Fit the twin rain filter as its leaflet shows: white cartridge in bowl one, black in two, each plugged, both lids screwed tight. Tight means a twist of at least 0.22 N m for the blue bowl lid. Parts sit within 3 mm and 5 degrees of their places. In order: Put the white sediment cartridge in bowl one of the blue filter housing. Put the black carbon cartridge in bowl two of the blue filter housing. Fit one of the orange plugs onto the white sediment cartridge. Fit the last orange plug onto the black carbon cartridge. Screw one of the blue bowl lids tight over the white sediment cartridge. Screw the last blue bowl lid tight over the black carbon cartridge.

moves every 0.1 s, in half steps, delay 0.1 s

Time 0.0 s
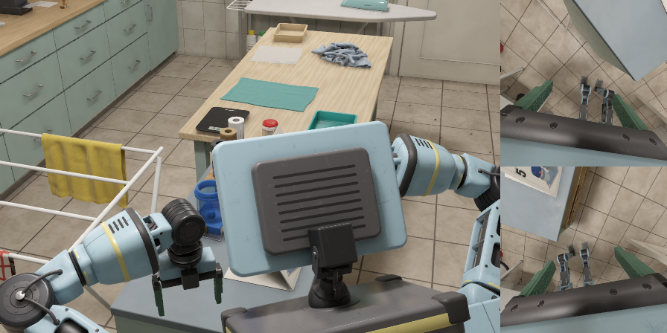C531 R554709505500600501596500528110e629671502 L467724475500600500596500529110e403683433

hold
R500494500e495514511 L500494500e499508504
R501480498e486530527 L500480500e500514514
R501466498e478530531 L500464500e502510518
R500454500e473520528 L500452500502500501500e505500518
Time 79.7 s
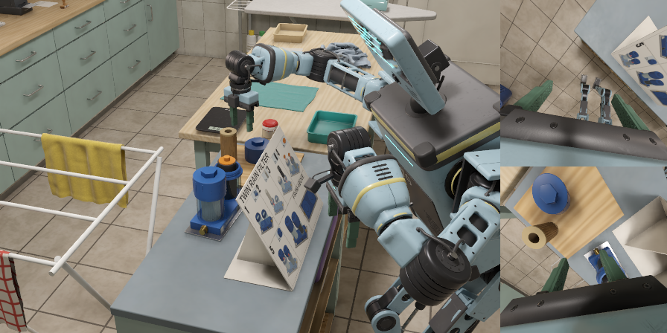C531 R492723676500600500575500434058e557682711 L550704515500600500478500598110e581681451

R535546597500466500500
R534552594500466500500
R533560589500466500500
R530568582500466500500
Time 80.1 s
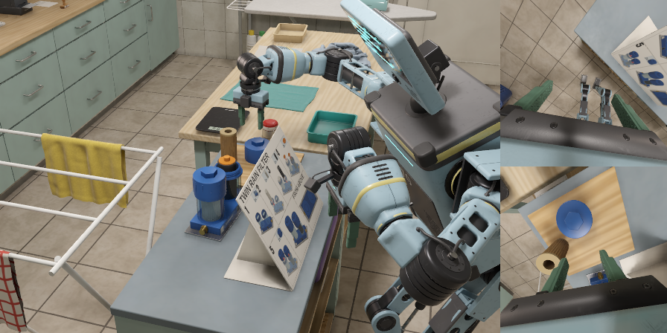C531 R500733697500600500589500455058e571685719 L550704515500600500478500598110e581681451

R521570564502474501500
R515568542502484501500
R507548522500492500500
R503522507
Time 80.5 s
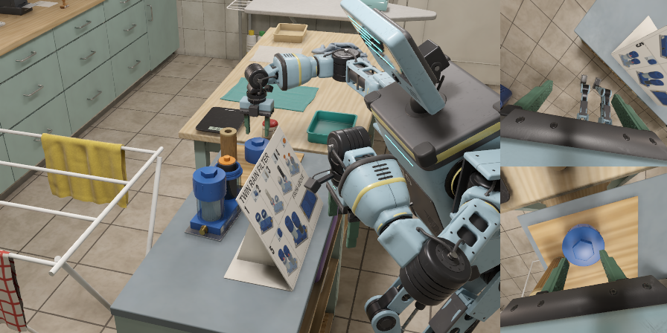C531 R504746709500600501595500470058e579686722 L550704515500600500478500598110e581681451

R500506500
hold
hold
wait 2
R500512497
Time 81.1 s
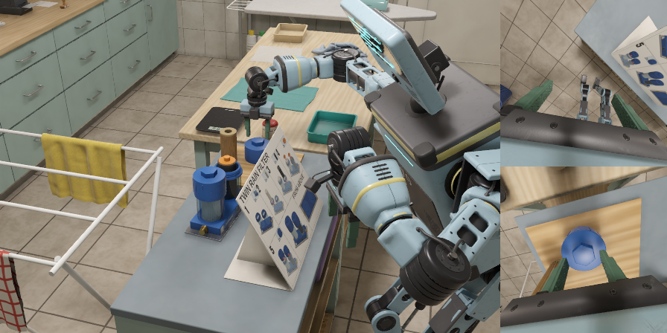C531 R504749710501600500596500471058e580687722 L550704515500600500478500598110e581681451

R500526497
R500528500
R500522500
R500514500
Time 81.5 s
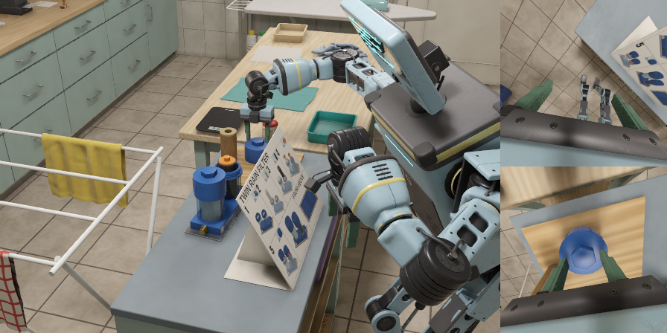C531 R504753709501600500596499471058e579687721 L550704515500600500478500598110e581681451

hold
hold
R500498500499500502469
hold
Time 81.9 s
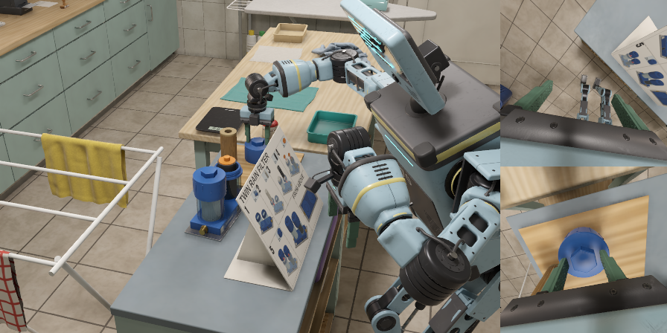C531 R504755709501600500596499472058e579687721 L550704515500600500478500598110e581681451

hold
hold
hold
hold
R497480483
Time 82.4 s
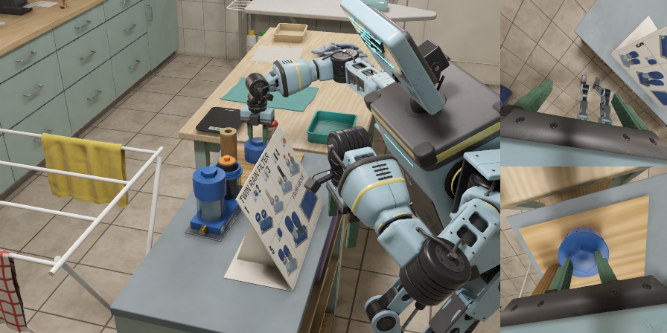C531 R504755709500600500596500472040e579687721 L550704515500600500478500598110e581681451

R495458465500496500500
R495442445500484500500
R494436432500470500500
R492434424500464500500
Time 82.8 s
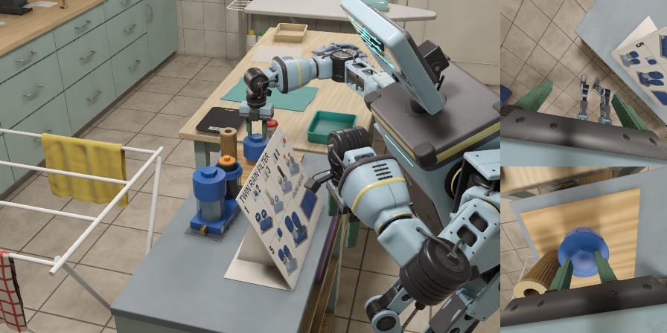C531 R503746701500600500598500479040e578687721 L550704515500600500478500598110e581681451

R492436421500464500500
R490436420500462500500
R490436420500462500500
R490438420498464499500
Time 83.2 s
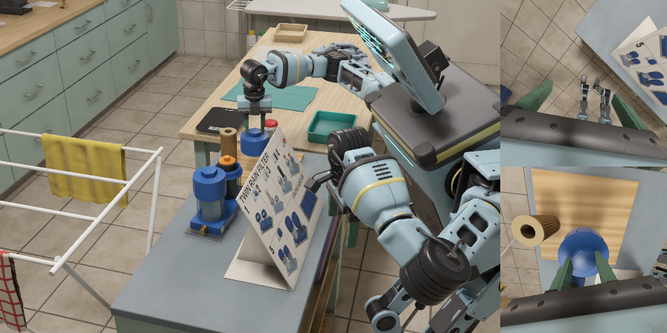C531 R501734686499600500600500504040e571686719 L550704515500600500478500598110e581681451

R491440418498464499500
R490440420500462500500e444480468
R487438420500462500500
R485438424500466500500
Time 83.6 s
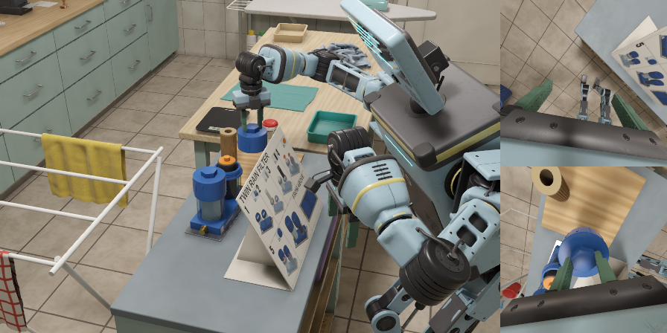C531 R499719667500600500594500534040e560684713 L550704515500600500478500598110e581681451

R483446430500468500500
R475460448500472500500
R465476463498476499500
R451488458497474500500e456482455
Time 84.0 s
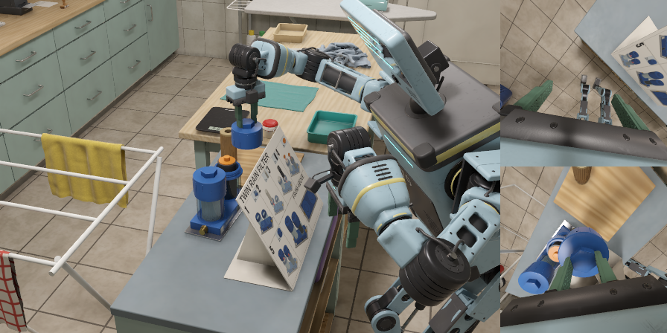C531 R494709653500600500584500554040e548679704 L550704515500600500478500598110e581681451

R440496446499472502500e451474444
R444500441502476501500
R455500446502486501500
R474500467499494502500
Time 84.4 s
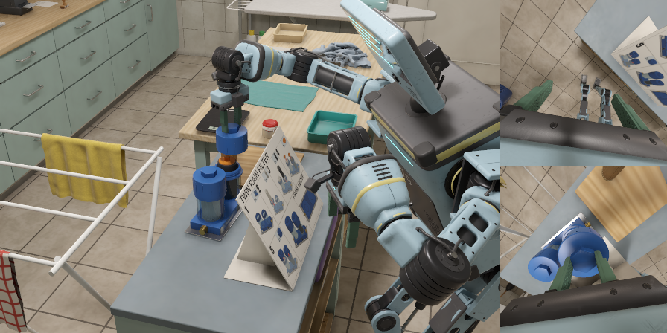C531 R483708642501600500572499569040e538675693 L550704515500600500478500598110e581681451

R489500488499498502500
hold
hold
hold
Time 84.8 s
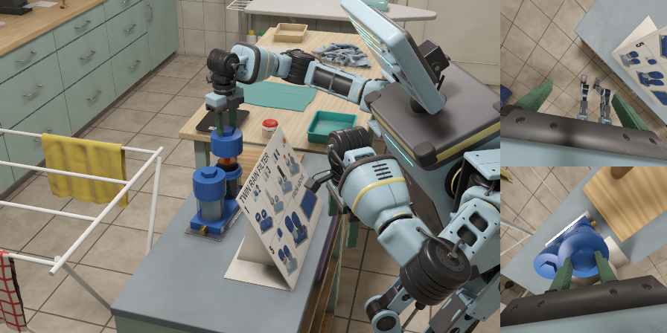C531 R480708639500600500571500570040e535675688 L550704515500600500478500598110e581681451

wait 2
R500518500
R499540502
R499554502
R499556502
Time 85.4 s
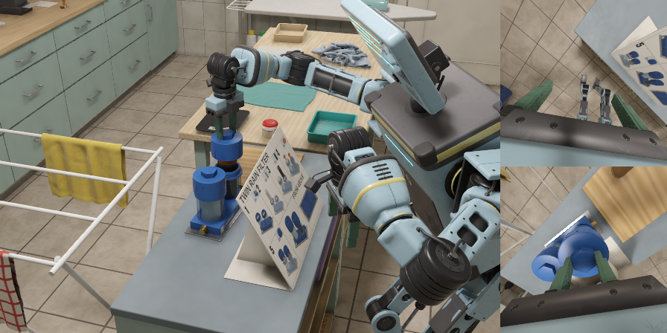C531 R480712639500600500571500570040e536677689 L550704515500600500478500598110e581681451

R500544500
R500528500
R500520500
R500516500
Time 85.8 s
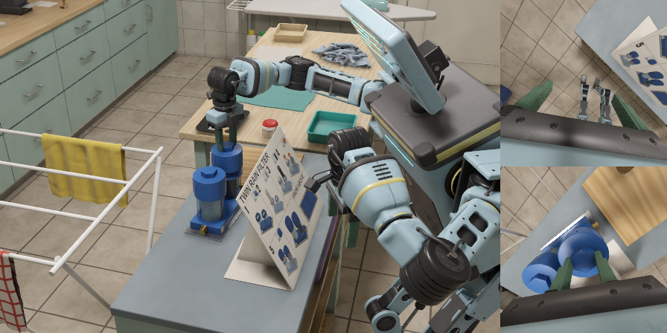C531 R480722639500600500571500570040e536681690 L550704515500600500478500598110e581681451

hold
hold
R500506500500526500500
R500506500500556500500
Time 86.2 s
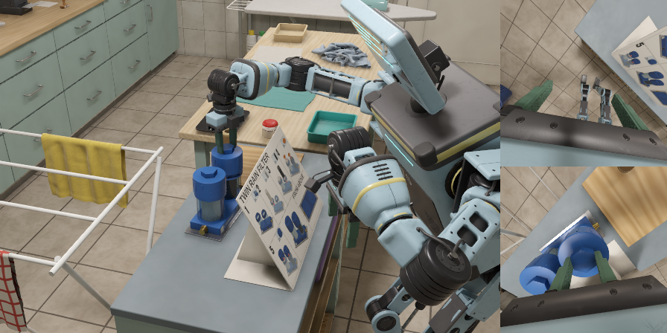C531 R480723639500600500571500570040e536682690 L550704515500600500478500598110e581681451

R500506500502580501500e500494500
R500506500503596500500
R502504501503604500500
R502504501501604498500
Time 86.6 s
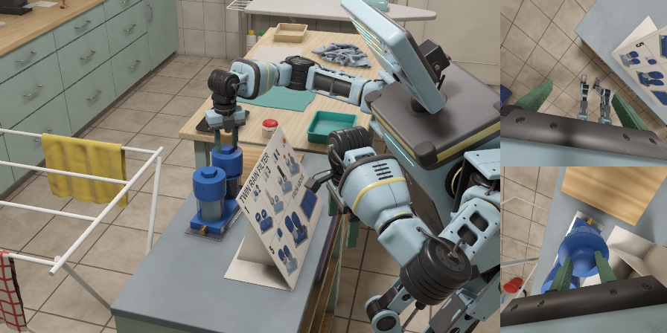C531 R480723639500600500597500523040e536681691 L550704515500600500478500598110e581681451

R501504498501604498500
R501504498502606497500
R501504498502606497500
R501502498502604497500e500496500
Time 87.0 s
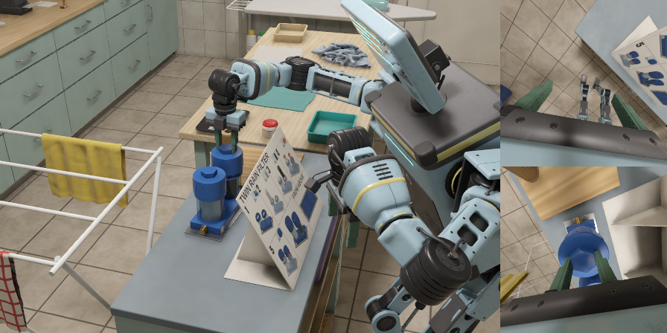C531 R480724639499600500586500449040e536682691 L550704515500600500478500598110e581681451

R501502498501604498500
R501502498501606498500
R501502498501606498500
R501502498502604497500
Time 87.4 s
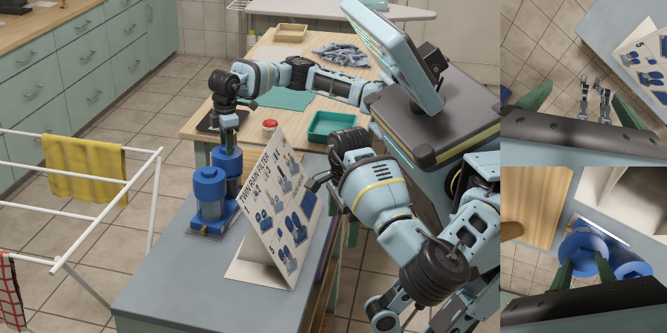C531 R480724639499600499525500403040e536681691 L550704515500600500478500598110e581681451

R501500498502602497500e500494497
R500500497502604497500
R500500497502604497500
R500500497502604497500
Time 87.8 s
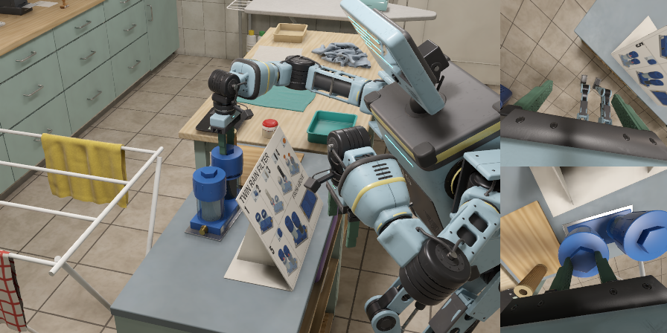C531 R480724639499600499450499413040e537681691 L550704515500600500478500598110e581681451

R500500497502604497500
R500500497502604497500
R500500497502604497500e498492496
R500500497502600497500
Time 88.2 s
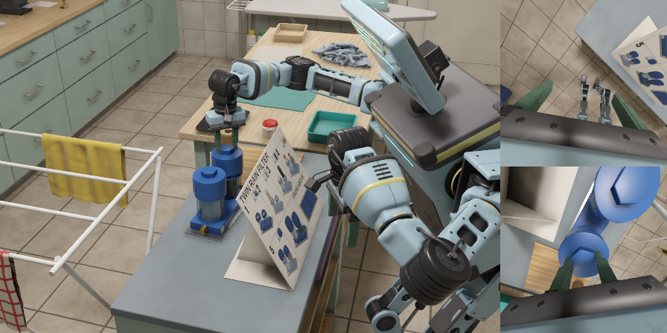C531 R480724639499600499404499473040e536681691 L550704515500600500478500598110e581681451

R500500497502582497500
R498500499500560497500
R500500497500532497500
hold
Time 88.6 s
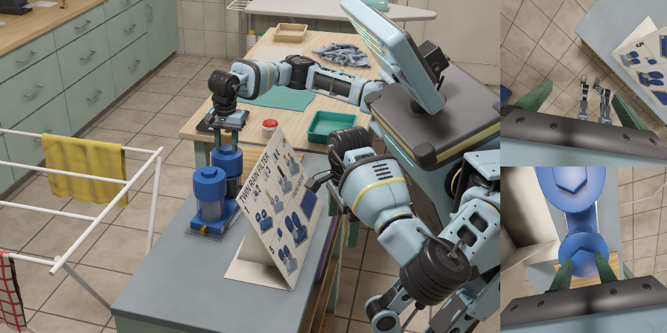C531 R480724639499600500406499533040e536680691 L550704515500600500478500598110e581681451

R500500497498502499500
hold
hold
R500500500500500500500
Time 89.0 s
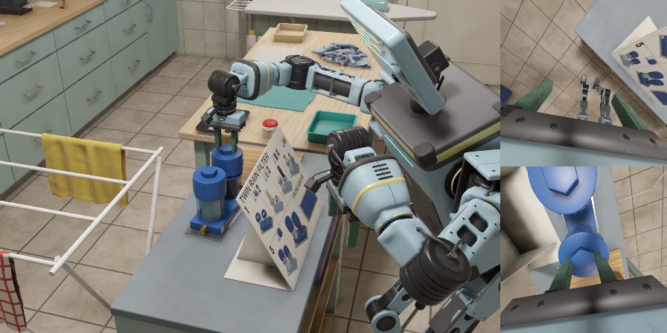C531 R480724639499600500408499539040e536680691 L550704515500600500478500598110e581681451

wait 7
R500500500500500500515
hold
hold
hold
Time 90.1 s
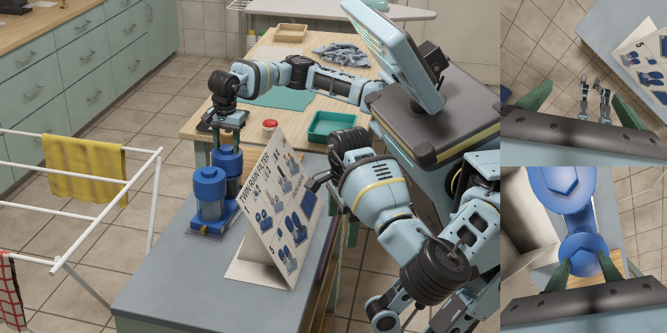C531 R480724639499600500408499539055e536680691 L550704515500600500478500598110e581681451

hold
R500500500498482499500
R500500500498456499500
R500500500500428500500
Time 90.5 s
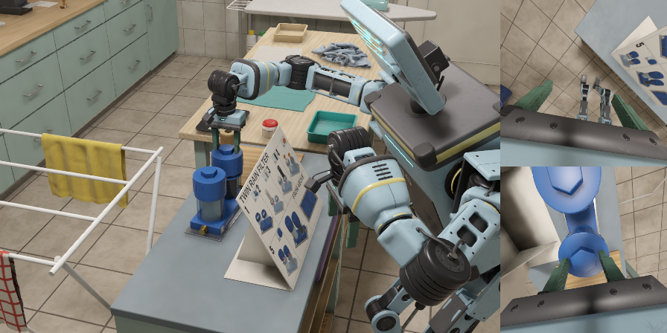C531 R480724639500600500404500530055e536680691 L550704515500600500478500598110e581681451

R500500500500408500500
R500500500498396499500
R500502500497394500500
R500500500499394502500e500494500
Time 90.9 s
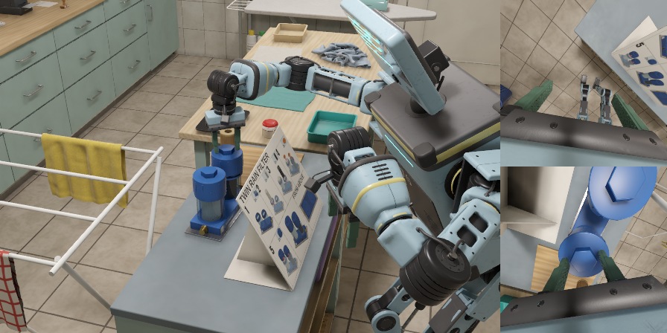C531 R480724639501600500408500462055e536681690 L550704515500600500478500598110e581681451

R500500500499392502500
R500498500499392502500
R500502500500392500500
R500500500498392499500
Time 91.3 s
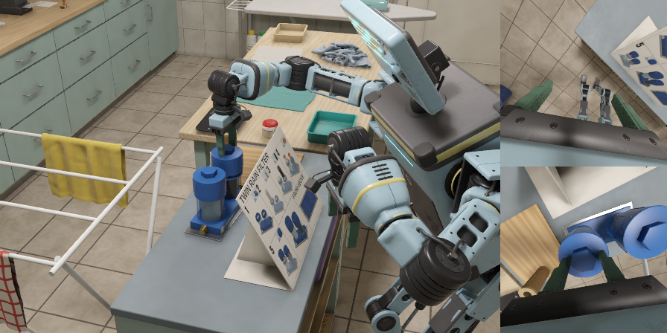C531 R480724639500600500463500407055e536681691 L550704515500600500478500598110e581681451

R500500500498394499500
R500500500499394502500e500494500
R500500500499392502500
R500500500497392500500
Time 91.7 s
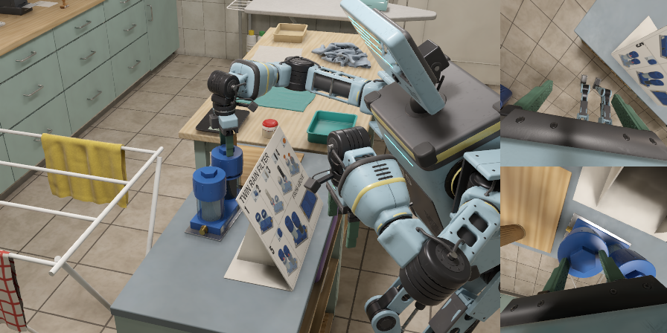C531 R480724639500600500540500409055e536681690 L550704515500600500478500598110e581681451

R500502500498392499500
R499500502499394502500
R500500500499394502500
R500500500498394499500
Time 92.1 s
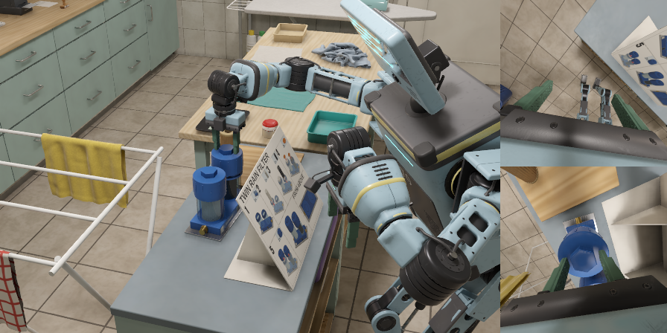C531 R480724639499600500594501465055e536682690 L550704515500600500478500598110e581681451

R500500500498392499500e500496500
R500500500499392502500
R500500500499392502500
R500498500500394500500
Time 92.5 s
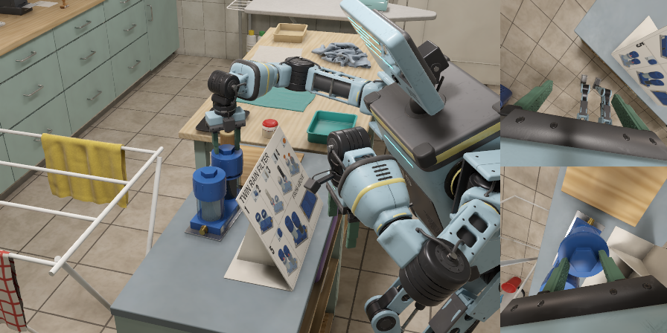C531 R480724639499600500590501543055e536682691 L550704515500600500478500598110e581681451

R500500500500392500500
R500500500498392499500e502498501
R500500500498394499500
R500500500499406502500
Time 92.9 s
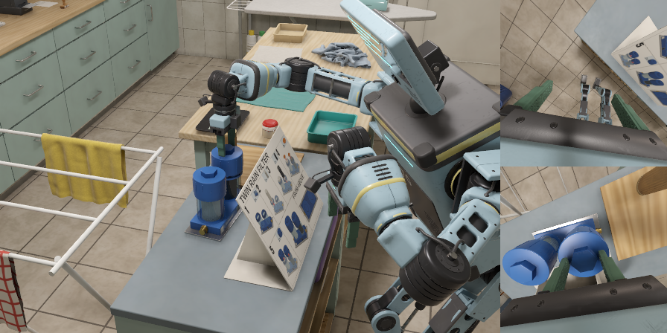C531 R480724639500600500532500595055e536682690 L550704515500600500478500598110e581681451

R500502500500428500500
R500500500500456500500
R500500500500482500500
R500500500
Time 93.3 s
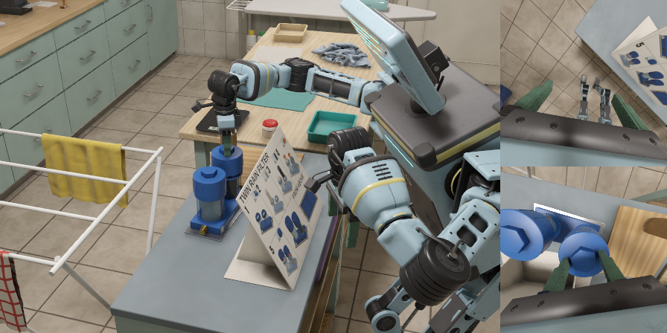C531 R480724639500600500487500599055e536682690 L550704515500600500478500598110e581681451

R500500500500500500472
hold
hold
hold
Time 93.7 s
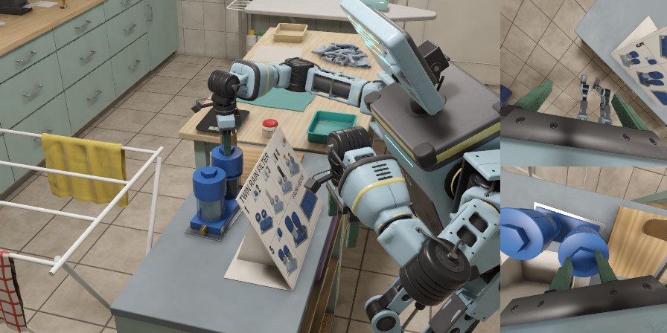C531 R480724639500600500486500599040e536682690 L550704515500600500478500598110e581681451

hold
R501500498500518500500
R501500498500544500500
R501500498500570500500e500494500
R501500498501592498500
